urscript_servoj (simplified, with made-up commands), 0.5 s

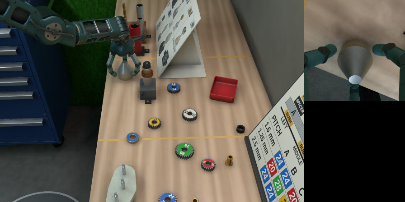R joints -14 36 37 39 -53 111, 568 176 34, 0 0 -100, -43 -90 0, 70, tips 0 -43 153, 38 22 152, -38 22 153. Torso joints 842. Base. Camera 204 -832 858, 31 66 -68, 89 -45 -3
servoj([-0.2402, 0.6327, 0.6521, 0.6784, -0.9166, 1.9382])
rq_move(135)
set_thumb([0.000, -0.043, 0.153])
set_index([0.038, 0.022, 0.152])
set_middle([-0.038, 0.022, 0.153])
set_torso([0.842])
set_base([0.000, 0.000, 0.0000])

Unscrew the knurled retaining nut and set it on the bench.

servoj([-0.2403, 0.6069, 0.7434, 0.6482, -0.9689, 1.9894])
rq_move(153)
set_thumb([0.000, -0.035, 0.153])
set_index([0.030, 0.017, 0.152])
set_middle([-0.031, 0.018, 0.152])
set_base([0.000, 0.000, 0.0001])
